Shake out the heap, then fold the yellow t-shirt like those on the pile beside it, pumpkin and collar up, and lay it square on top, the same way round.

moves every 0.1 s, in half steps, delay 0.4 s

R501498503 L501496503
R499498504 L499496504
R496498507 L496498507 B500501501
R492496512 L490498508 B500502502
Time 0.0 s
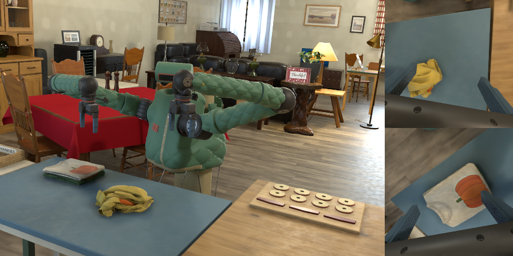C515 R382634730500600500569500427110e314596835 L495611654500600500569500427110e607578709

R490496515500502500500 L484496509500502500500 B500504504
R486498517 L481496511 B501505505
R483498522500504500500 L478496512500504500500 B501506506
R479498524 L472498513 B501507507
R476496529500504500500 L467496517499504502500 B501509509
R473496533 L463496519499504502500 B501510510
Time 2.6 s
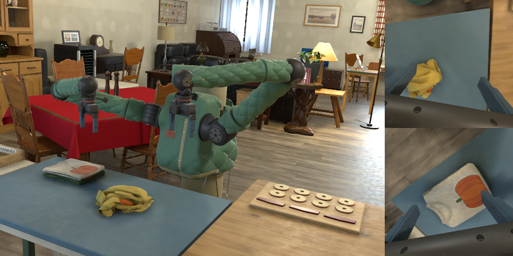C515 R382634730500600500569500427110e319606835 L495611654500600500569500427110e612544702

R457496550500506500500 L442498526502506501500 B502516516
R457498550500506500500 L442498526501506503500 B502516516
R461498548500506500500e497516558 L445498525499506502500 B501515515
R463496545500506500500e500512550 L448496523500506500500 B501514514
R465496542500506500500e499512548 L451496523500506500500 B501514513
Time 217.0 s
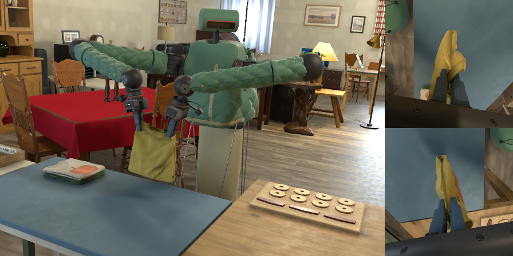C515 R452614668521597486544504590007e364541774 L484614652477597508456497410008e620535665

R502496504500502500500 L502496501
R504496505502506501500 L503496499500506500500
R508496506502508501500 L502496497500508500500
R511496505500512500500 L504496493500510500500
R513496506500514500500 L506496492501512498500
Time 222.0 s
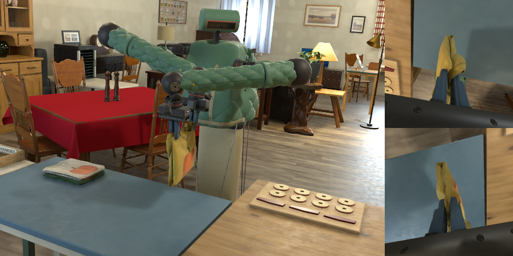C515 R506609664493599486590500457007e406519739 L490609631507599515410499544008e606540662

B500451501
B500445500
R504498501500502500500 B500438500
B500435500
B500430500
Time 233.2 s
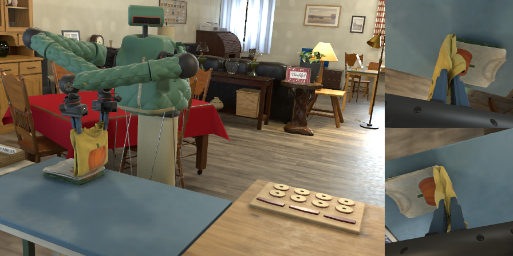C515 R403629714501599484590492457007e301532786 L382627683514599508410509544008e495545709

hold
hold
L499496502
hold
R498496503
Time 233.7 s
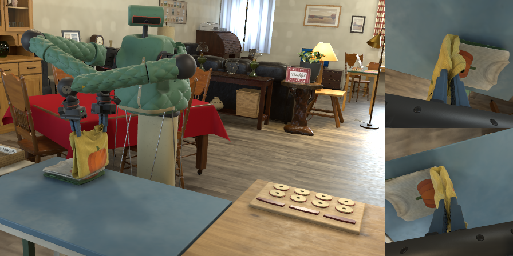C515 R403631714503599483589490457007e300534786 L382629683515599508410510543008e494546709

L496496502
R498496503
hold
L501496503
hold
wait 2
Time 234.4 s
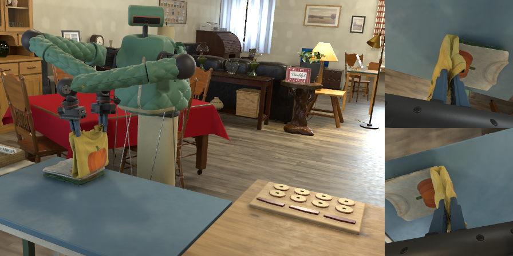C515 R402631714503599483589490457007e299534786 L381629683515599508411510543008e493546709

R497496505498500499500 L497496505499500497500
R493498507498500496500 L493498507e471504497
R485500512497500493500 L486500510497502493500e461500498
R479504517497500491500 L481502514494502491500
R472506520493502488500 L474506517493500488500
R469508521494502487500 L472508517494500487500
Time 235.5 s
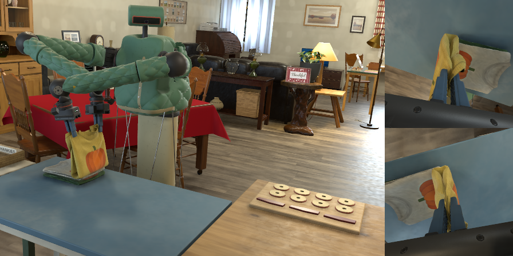C515 R395633718513597478588478457007e287539795 L375631686525597503412522543008e481544709

R465518520492500483500 L469518518491502484500e421510507
R463522519492500483500 L470520516491500484500e415516508
R463526519492500483500 L469526518492500483500e416522511
R465526520492500483500 L467528517492500483500
R466528518492500483500 L470528516489500483500
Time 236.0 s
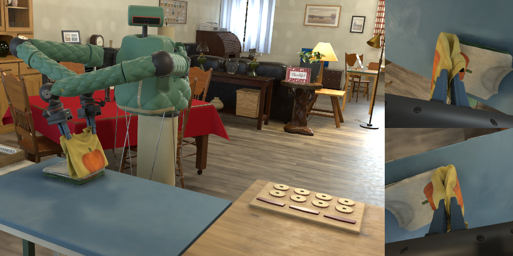C515 R387638723525593472584465459007e274546806 L368636690538593497416535541008e466544710

R467528517492500483500 L471528514489500483500
R472528517492500483500 L476528515491500484500
R473528516493500486500 L476530515493500486500
R476528515492500487500e478538536 L477530513493502486500
R477532513493500486500 L478532512494502487500
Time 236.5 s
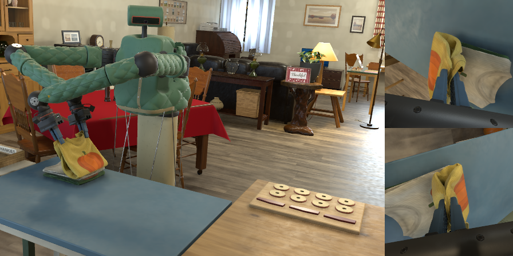C515 R377645727539586466578450462007e262558819 L359644694551585490422551537008e448548713

R476532515493500486500 L478532512494500487500
R477532513494500487500 L479534513493500488500e427540526
R478530512494500487500 L481532511492500487500
R482528512494500487500 L482528509492500487500
R486526510492500487500 L486528510494500487500
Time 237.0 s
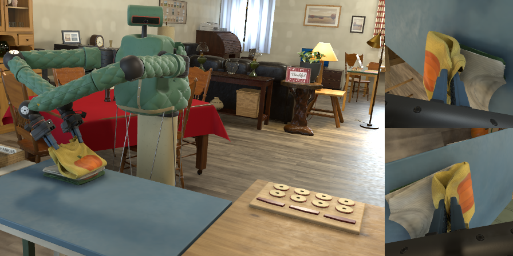C515 R370654730549578461570438466007e255568832 L352653697561578486429562535008e433554717

R490522508494500491500 L490524508495500489500
R491520506497502493500e498522511 L492520504496500492500
R493518507497500493500e500518507 L492520504496502495500
R494518508497500493500e500520507 L494520506496502495500
R496518507496500495500e502522504 L494518506496500495500
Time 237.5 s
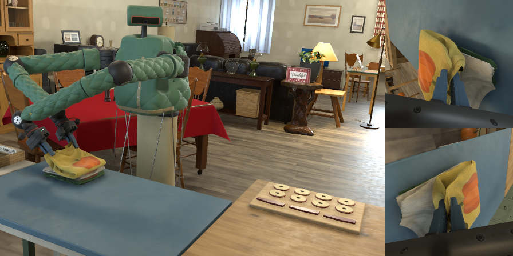C515 R364661733557570457563429470007e251576840 L347661700570570482437571531007e421561723

R497514505496500495500 L494514506498500496500
R498510503498500496500 L498510503498500496500
R501508503498500496500 L502510501498500496500
R505504503 L502506501498500496500
R505502503499500497500 L502502501
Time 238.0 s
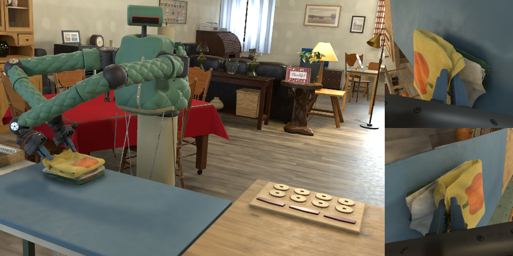C515 R362666734561565455560425471007e250580844 L345666701573566480440575529007e415566726

hold
hold
hold
hold
hold
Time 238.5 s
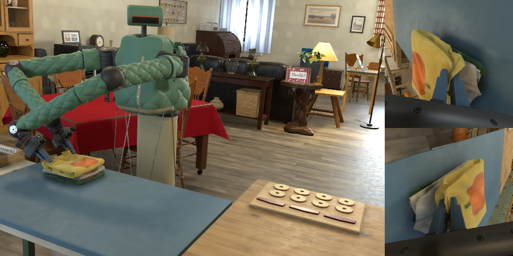C515 R361668734563563454558423472007e250581845 L344668701574564479442577528007e413568727

L507498500
hold
hold
L503496502
hold
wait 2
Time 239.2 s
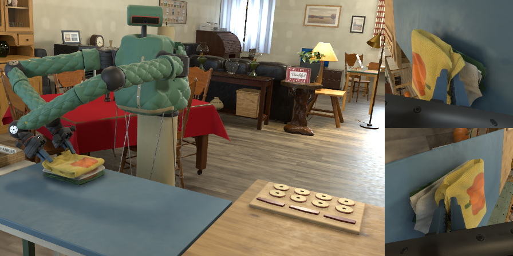C515 R361668734563563454558423472007e250581845 L345668701574564479442577528007e414568727

R505500503500500500521 L503500502500500500521
hold
R506502502 L501500503
L502500501
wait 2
R502496504 L501496503
R498496506 L497496505
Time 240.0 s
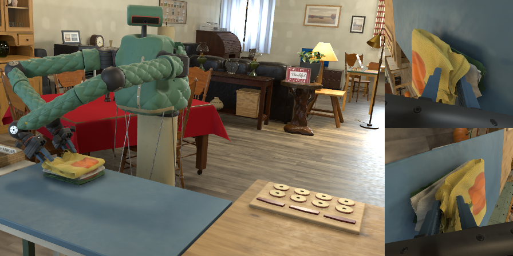C515 R361669734563563455557423472028e250582845 L345669701574564479442577528028e413568727

R494496508 L493496507
R492496509 L487494508
R486494510 L484494509
R482492512 L483494511
R481492514 L482494512e464516524
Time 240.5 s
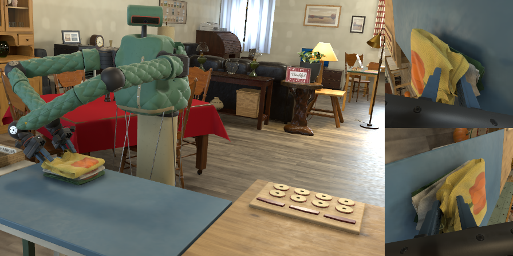C515 R360669735563563455557423472028e250582846 L344669701574564479442577528028e413569728

R481492514e496502514 L478492514
R479492513e494502516 L477490513
R479490513e494506520 L477488513
R477490516501500503500e493510524 L476488515501500503500
R474486517501500506500e492504526 L476484515502500504500
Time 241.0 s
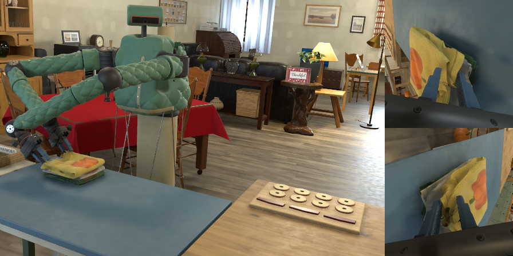C515 R355668737563563455557423472028e248581851 L339668704574564479442577528028e408569731

R472480517504502508500e493500524 L476482515503500507500
R476478515504500508500e493490517 L476478515504500508500
R485484512503500507500e497496508 L485484512
Re501504498
hold
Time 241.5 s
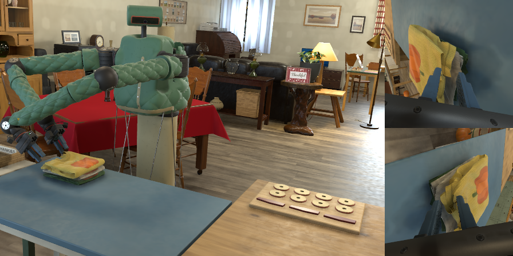C515 R348665741561565455559425471028e245578858 L332665707573566480440575529028e404568733

hold
hold
hold
R506496502
R509496501
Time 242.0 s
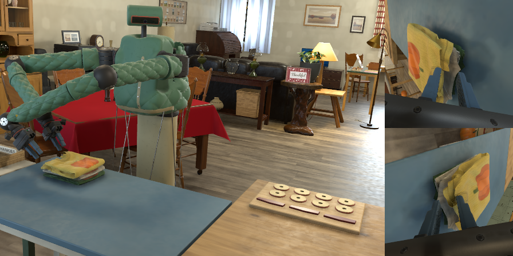C515 R345663742559568456561427470028e244576859 L329664708571567481439573530028e403568734

hold
hold
hold
R501494503501500503503 L501494503501500503503
R497490505502500504509 L498488503501500506509
R494480508504500508500 L492478504502500508500
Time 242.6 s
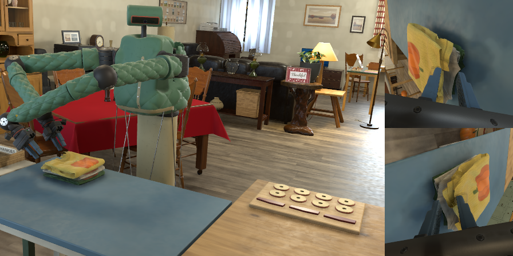C515 R346663742559568456561427470028e244576859 L329664708571567481439573530028e403568734

R492470509505500511513 L489470505505500511509
R492458512506500516500 L489460505507500514500
R494452513508500517514 L492452502508500517515
R501448510508500520500 L496446499509500518500
R504442508512500522517e507448471 L498442496512500522517e528478483
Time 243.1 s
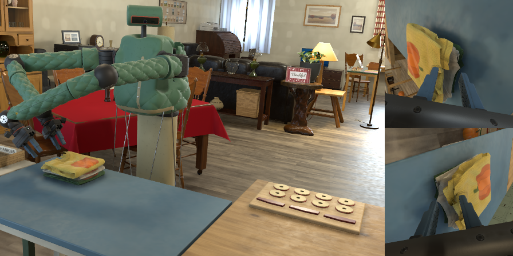C515 R344660743556571458565431468047e244572860 L327660709568571482435570531046e405565733

R511438505512500525500e512440460 L504438493512500525500e539472478
R517432504514500526514e517436453 L509432489513500528514e547470473
R521434504514500526500e522440450 L513434487514500526500
R521436502512500525509e526442447 L513436487512498525509
R522444500511500524500e524448449 L515442488510498521500
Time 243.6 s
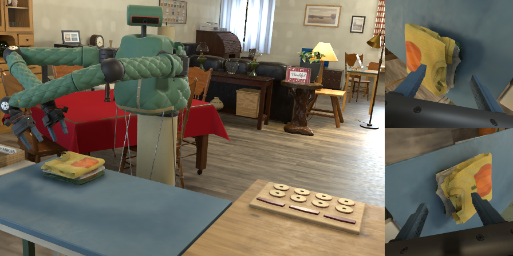C515 R343647745542583464576446463078e245558856 L325647708554583489424554537078e415556726

R520448499508500520507e525456452 L515446488509500518506
R522454500508500517500e527460453 L515454488508500517500
R520462499507500514500 L517464489509500516500
R518474498507500512500 L514476493505500511500
R511484498504500508500 L511482495503500507500
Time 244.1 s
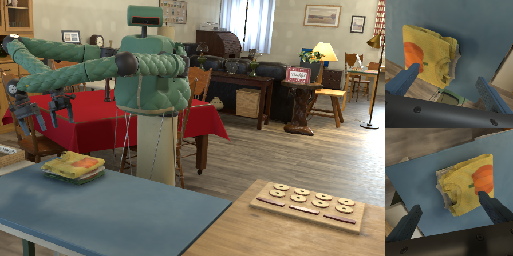C515 R348632745523593473585467459108e250543845 L328632705536593498415534541108e432548719

R506490499
L503494502502500501500
R503498502
hold
hold
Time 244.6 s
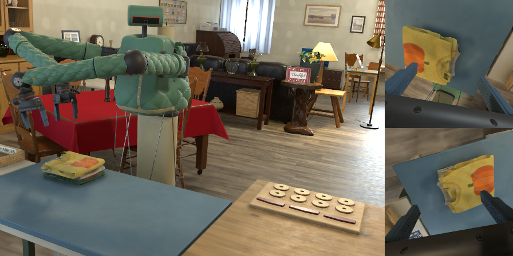C515 R351626744515596477587476457108e254536839 L331627703528596501413524543108e439546716

hold
hold
hold
hold
hold
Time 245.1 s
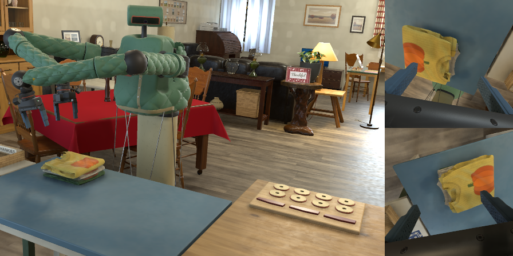C515 R351627744515596477587476457108e254536838 L331626703528596502413524543108e440546716

hold
hold
hold
hold
hold
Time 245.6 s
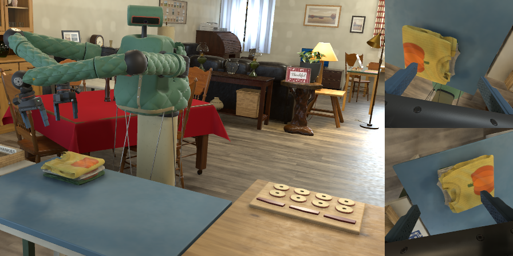C515 R351627744515596477587476457108e254536839 L331626703528596502413524543108e440546716

hold
hold
hold
hold
hold
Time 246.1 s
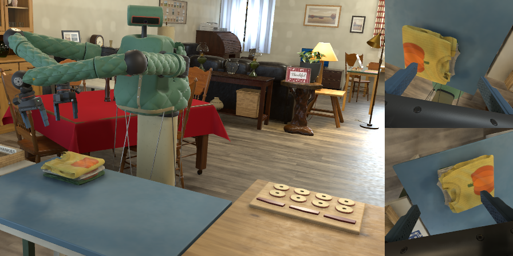C515 R351627744515596477587476457108e254536839 L331626703528596502413524543108e440546716

done
